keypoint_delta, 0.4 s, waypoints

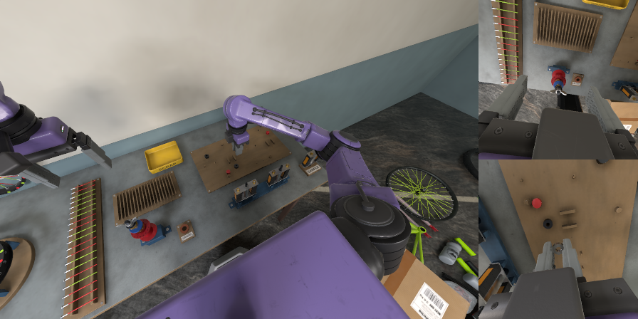R -8 524 422, -1 100 1, -48 -2 88, 17. L -357 307 186, 0 100 0, 89 0 45, 94. Base. Head -27 55. Camera 619, 0 82 58, 100 0 0

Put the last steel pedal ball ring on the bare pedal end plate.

R631443421498500503506501489 L500500500500500500500500500 B500500500
